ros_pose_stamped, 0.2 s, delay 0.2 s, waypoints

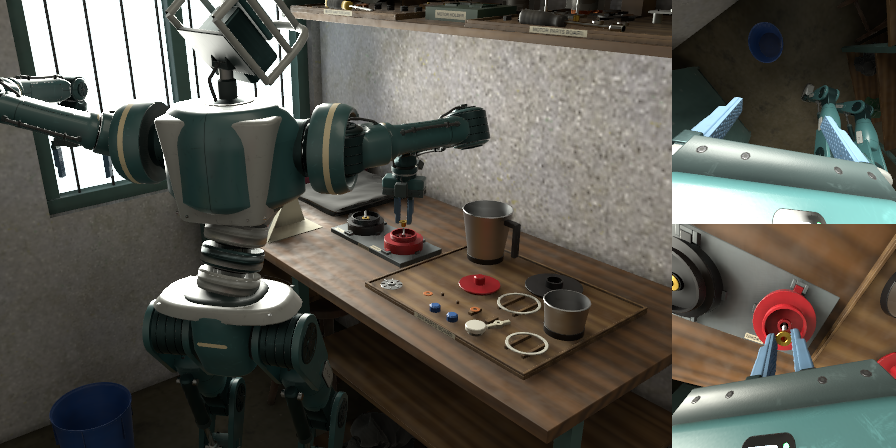R 480 -287 98, 0 1 -100, -8 -100 -1, 21. L 196 476 285, -1 0 -100, 17 -99 0, 110. Base. Camera -1211 -536 779, 90 23 -38, 24 -97 -3
right_pose: {position: {x: 0.4802, y: -0.2869, z: 0.0981}, orientation: {x: -0.999, y: 0.040, z: 0.002, w: 0.005}}
right_gripper: {position: 0.0207}
left_pose: {position: {x: 0.1956, y: 0.4755, z: 0.2849}, orientation: {x: -0.996, y: -0.086, z: 0.003, w: 0.002}}
left_gripper: {position: 0.1100}
base: {forward: 0.0000, left: 0.0000, turn_left: 0.000}

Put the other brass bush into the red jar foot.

right_pose: {position: {x: 0.4802, y: -0.2869, z: 0.0961}, orientation: {x: -0.999, y: 0.048, z: 0.000, w: 0.003}}
right_gripper: {position: 0.0000}
left_pose: {position: {x: 0.1955, y: 0.4756, z: 0.2841}, orientation: {x: -0.997, y: -0.082, z: 0.002, w: 0.001}}
base: {forward: 0.0001, left: 0.0004, turn_left: 0.001}
